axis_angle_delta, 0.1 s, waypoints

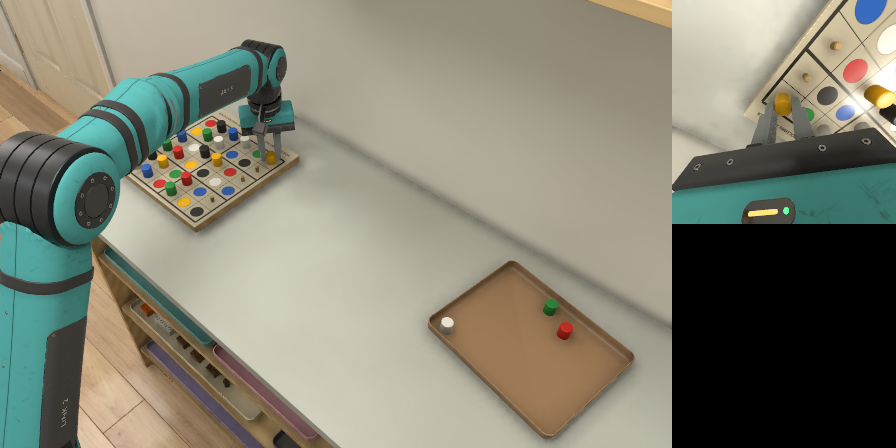R 688 572 42, 0 0 -100, -96 27 0, 20. Camera 364 -394 886, 31 61 -73, 89 -45 0

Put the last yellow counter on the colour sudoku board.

position: -0.1 0.0 -0.1; rotation: -0.13 0.01 -0.99 0.5; gripper: 3.1
